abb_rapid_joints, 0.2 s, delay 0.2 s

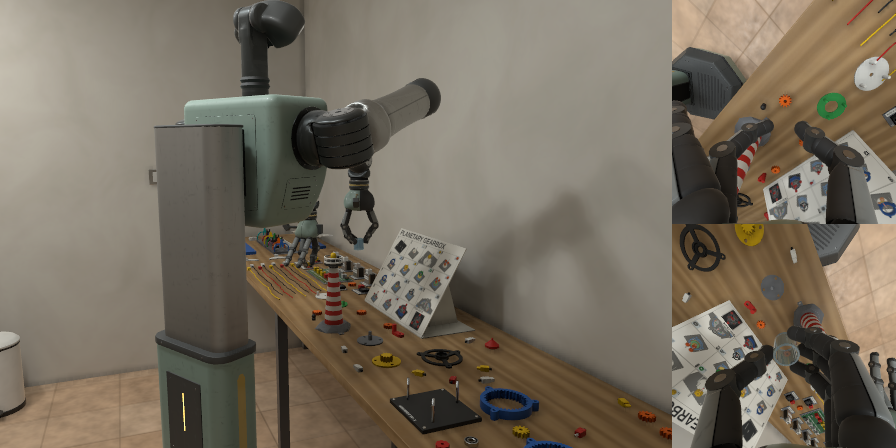R joints 108 2 -111 90 -70 18 53, 500 41 301, -1 -1 -100, -57 82 0, 25, tips 0 -20 145, 23 13 145, 0 23 147, -23 13 145. L joints 100 41 -126 90 -61 8 -31, 556 296 183, -1 0 -100, 98 18 -1, 24, tips 0 22 145, 23 -102 129, 0 -20 146, -23 -101 131. Torso joints 843. Base. Camera -830 -944 602, 77 62 -15, 63 -78 -1
T_ROB_R: MoveAbsJ [108.0,1.7,-111.3,90.2,-69.7,18.2,53.3], vmax, fine, tool0;
T_ROB_R: g_MoveTo 25.5;
T_ROB_R: Set_thumb [0.0,-19.9,145.0];
T_ROB_R: Set_index [23.0,12.8,145.3];
T_ROB_R: Set_middle [0.0,23.2,147.5];
T_ROB_R: Set_ring [-23.0,12.9,145.2];
T_ROB_L: MoveAbsJ [99.8,40.7,-125.5,90.2,-60.9,7.6,-30.7], vmax, fine, tool0;
T_ROB_L: g_MoveTo 23.5;
T_ROB_L: Set_thumb [0.0,21.6,145.2];
T_ROB_L: Set_index [23.0,-102.2,129.5];
T_ROB_L: Set_middle [0.0,-19.6,146.1];
T_ROB_L: Set_ring [-23.0,-101.0,130.7];
Set_torso [843.3];
Set_base [0.0,0.0,0.0];

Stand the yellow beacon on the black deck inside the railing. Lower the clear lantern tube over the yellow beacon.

T_ROB_R: MoveAbsJ [107.3,-12.0,-110.4,75.1,-70.9,22.5,52.9], vmax, fine, tool0;
T_ROB_R: g_MoveTo 10.4;
T_ROB_R: Set_thumb [0.0,-15.1,143.1];
T_ROB_R: Set_index [23.0,13.0,145.5];
T_ROB_R: Set_middle [0.0,11.2,144.5];
T_ROB_R: Set_ring [-23.0,14.1,145.5];
T_ROB_L: MoveAbsJ [97.5,38.4,-127.4,86.7,-57.4,7.7,-44.8], vmax, fine, tool0;
T_ROB_L: g_MoveTo 23.4;
T_ROB_L: Set_thumb [0.0,20.8,145.1];
T_ROB_L: Set_index [23.0,-101.6,129.6];
T_ROB_L: Set_middle [0.0,-19.8,146.1];
T_ROB_L: Set_ring [-23.0,-102.7,128.8];
Set_torso [842.5];
